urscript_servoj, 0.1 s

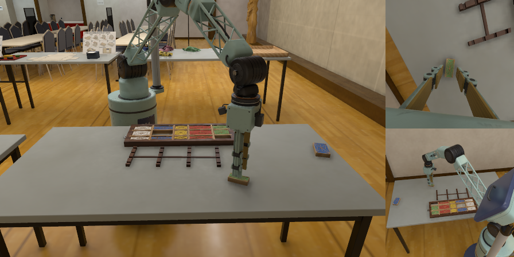R joints 12 51 74 0 56 150, 951 -189 63, -1 0 -100, -31 95 1, 46. Torso joints 12. Base. Camera 1429 -899 585, -65 64 -41, 71 71 0
servoj([0.2026, 0.8895, 1.2928, 0.0009, 0.9687, 2.6255])
rq_move(188)
set_torso([0.012])
set_base([0.000, 0.000, 0.0000])

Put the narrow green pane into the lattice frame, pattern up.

servoj([0.2031, 0.8839, 1.3068, 0.0014, 0.9505, 2.6244])
